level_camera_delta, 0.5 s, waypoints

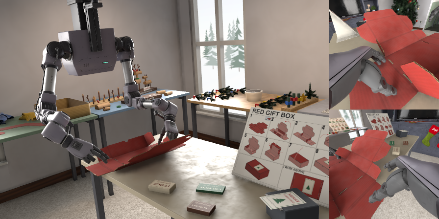R -356 519 1357, 31 81 50, 84 1 -54, 96, tips 25 -2 126, 26 108 123, 5 109 125, -11 40 71, -27 38 66. L -57 587 1648, -41 88 -24, -39 6 92, 82, tips 18 3 124, 25 -92 126, 5 -94 124, -12 -42 60, -27 -39 55. Base. Camera 1366, -2 23 97, 100 9 0

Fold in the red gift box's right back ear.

R507509498502500502486t490504498i499488502m500487500r500500495l500499494 L497509503500500500485t497495501i500500500m500501501r500501502l500501501
